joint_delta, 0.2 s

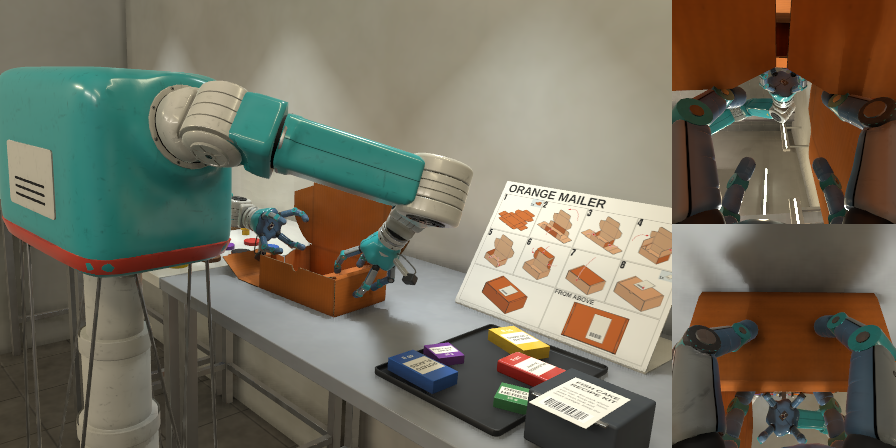R joints 55 57 -70 95 -74 50 78, 456 -175 64, 0 61 -79, -71 55 43, 72, tips 0 -38 124, 42 0 124, 0 48 123, -47 0 123. L joints 35 35 -47 81 138 -50 -137, 455 43 118, 0 -100 -9, 68 7 -73, 83, tips 0 49 123, 49 0 123, 0 -48 123, -48 0 123. Torso joints 522. Base. Camera -454 -991 448, 70 68 -21, 71 -71 4

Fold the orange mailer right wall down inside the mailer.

R529490471505454511554487t500504499i489500498m500489499r511500499 L492495499491499495490506t500505500i515500498m500500500r500500500 B500500500
